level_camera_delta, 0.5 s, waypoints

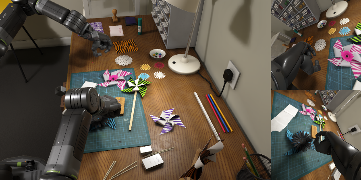R -106 644 547, 0 100 0, 48 0 88, 0, tips 33 78 94, 29 110 121, 5 40 64, -10 37 59, -22 38 55. L -152 626 927, 0 100 -1, -72 0 -69, 9, tips 17 -29 106, 18 -62 107, 6 -43 74, -10 -40 66, -21 -39 59. Camera 1454, 0 68 74, 100 0 0

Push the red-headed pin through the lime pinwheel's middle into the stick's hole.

R513505512501493499500t500500500i500499501m501501500r500500500l500500500 L450523534499471501497t500497500i500500501m500500501r500500501l500501500
